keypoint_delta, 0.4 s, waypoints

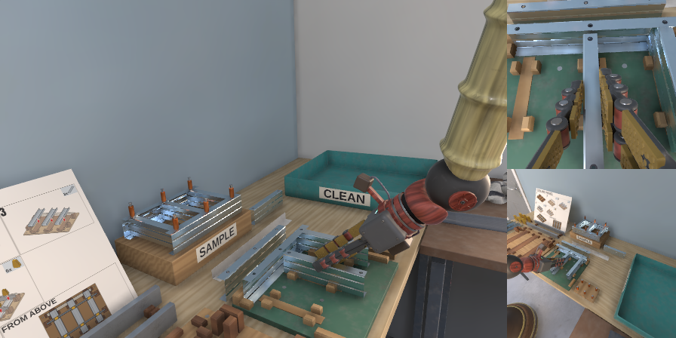R 116 377 587, -62 68 41, 55 0 83, 18. Base. Camera 431, -2 30 96, 100 7 0

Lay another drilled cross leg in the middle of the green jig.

R495502503510500515490500485 B500500500
